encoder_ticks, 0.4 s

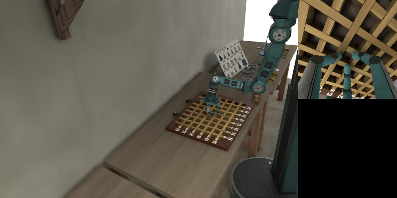R joints 20 6 93 37 -91 103, 422 -62 42, -2 -4 -100, -49 -87 5, 32, tips 0 -26 152, 20 12 152, -21 12 152. Torso joints 810. Base. Camera 584 1371 1072, 16 -84 -52, -99 -11 -12
2276,2113,3110,2465,1008,3220,32,0,-26,152,20,12,152,-21,12,152,810,0,0,2048

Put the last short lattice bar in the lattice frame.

2276,2116,3087,2460,1023,3209,34,0,-25,152,22,13,152,-22,13,152,810,0,0,2048
